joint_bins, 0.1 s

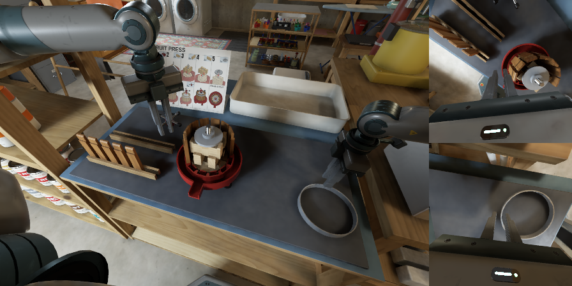R joints 101 46 -114 113 -89 72 -24, 559 -246 60, 1 0 -100, -100 1 -1, 24. L joints 114 56 -99 126 107 -91 -65, 472 274 229, 0 0 -100, 72 -70 0, 16. Torso joints 657. Base. Head 17 46. Camera 133 22 583, 66 20 -72, 29 -96 0

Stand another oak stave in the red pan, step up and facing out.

128 128 128 128 128 128 128 47 126 140 126 130 123 127 145 31 128 128 128 128 128 128
